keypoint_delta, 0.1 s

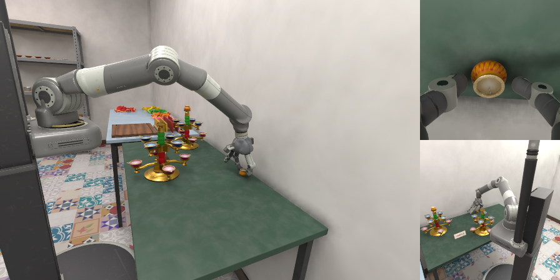R 188 417 935, 16 98 12, -46 -3 89, 52, tips 0 -39 176, 30 120 161, 0 36 178, -30 124 157. Base. Camera 455, 1 28 96, 100 -5 0

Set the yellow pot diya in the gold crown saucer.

R500500500502500496498500504t500500500i500505496m500501500r500501499 B500500500
